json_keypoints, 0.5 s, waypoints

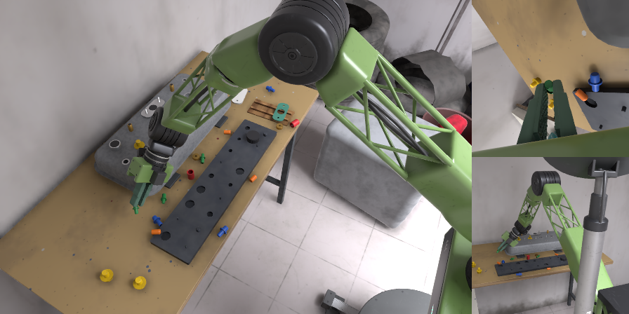R 953 252 84, 10 68 -73, -25 -69 -68, 10. Camera 459 569 933, 31 -55 -77, -87 -49 0
{"arm": {"points": [940.1, 171.0, 170.9, 956.5, 262.7, 93.8, 948.8, 241.9, 73.3]}}

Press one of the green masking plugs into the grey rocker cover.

{"arm": {"points": [977.2, 142.3, 188.3, 963.5, 228.0, 104.8, 972.4, 215.1, 92.5]}}
